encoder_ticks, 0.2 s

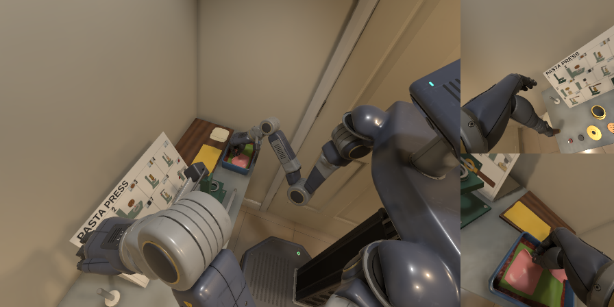R joints -18 15 47 112 7 -90 -28, 449 -304 843, -1 0 -100, 100 -2 -1, 0, tips 12 42 125, 17 50 125, 6 45 63, -10 43 56, -22 42 51. L joints 50 95 -45 84 69 -103 25, 537 293 1186, 0 0 -100, -100 0 0, 96, tips 15 12 123, 21 -106 124, 4 -106 125, -13 -107 122, -28 -104 102. Torso joints 548. Base. Camera 387 378 1603, 8 -66 -74, -96 -26 12
1838,2219,2585,3327,2122,1022,1733,0,12,42,125,17,50,125,6,45,63,-10,43,56,-22,42,51,2616,3130,1538,3004,2835,876,2337,96,15,12,123,21,-106,124,4,-106,125,-13,-107,122,-28,-104,102,548,0,0,2048

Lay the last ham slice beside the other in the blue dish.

1835,2216,2583,3293,2116,1066,1741,0,16,56,120,19,38,121,6,45,63,-10,43,56,-21,41,51,2617,3130,1538,3005,2835,876,2337,96,15,12,123,21,-106,124,4,-106,125,-13,-107,122,-28,-104,102,548,0,0,2048
